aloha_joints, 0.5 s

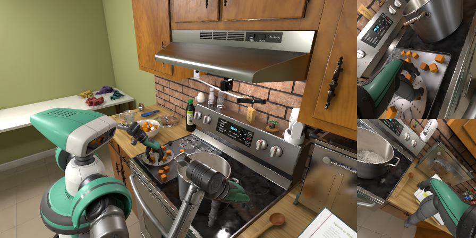R joints -50 80 110 105 95 -105 6, 329 -497 284, 0 0 -100, 100 0 0, 96, tips 15 -12 123, 21 106 124, 4 106 125, -13 107 122, -28 104 102. L joints 102 69 -86 135 77 -64 35, 417 123 71, 0 0 -100, -82 57 1, 36, tips 15 -22 124, 23 -72 125, 7 -73 125, -10 -41 63, -22 -39 57. Torso joints 232. Base. Camera -17 -777 784, 51 75 -42, 82 -57 -3
[1.786, 1.197, -1.501, 2.349, 1.335, -1.110, 0.619, 0.37, 0.015, -0.022, 0.124, 0.023, -0.072, 0.125, 0.007, -0.073, 0.125, -0.010, -0.041, 0.063, -0.022, -0.039, 0.057, -0.870, 1.389, 1.924, 1.836, 1.658, -1.829, 0.098, 1.00, 0.015, -0.012, 0.123, 0.021, 0.106, 0.124, 0.004, 0.106, 0.125, -0.013, 0.107, 0.122, -0.028, 0.104, 0.102, 0.232, 0.000, 0.000, 0.000]

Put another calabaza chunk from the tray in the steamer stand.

[1.845, 0.818, -1.546, 2.345, 1.082, -1.513, 1.449, 0.37, 0.015, -0.022, 0.124, 0.024, -0.072, 0.125, 0.007, -0.073, 0.125, -0.010, -0.041, 0.065, -0.021, -0.039, 0.059, -0.869, 1.390, 1.925, 1.835, 1.658, -1.830, 0.097, 1.00, 0.015, -0.012, 0.123, 0.021, 0.106, 0.124, 0.004, 0.106, 0.125, -0.013, 0.107, 0.122, -0.028, 0.104, 0.102, 0.232, 0.000, 0.000, 0.000]
